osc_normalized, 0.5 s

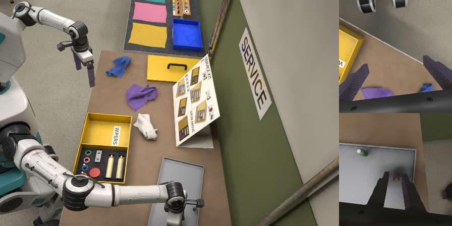R 422 -740 36, 14 -19 -97, -79 -61 0, 30. L 437 55 184, 0 0 -100, 0 100 0, 128. Base. Camera 67 -891 1131, 47 44 -77, 78 -61 13

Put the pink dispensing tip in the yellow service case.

[0.000, 0.000, 0.000, 0.000, 0.000, 0.000, 0.75, 0.000, 0.000, 0.000, 0.000, 0.000, 0.000, -1.00, 0.000, 0.000, 0.000]
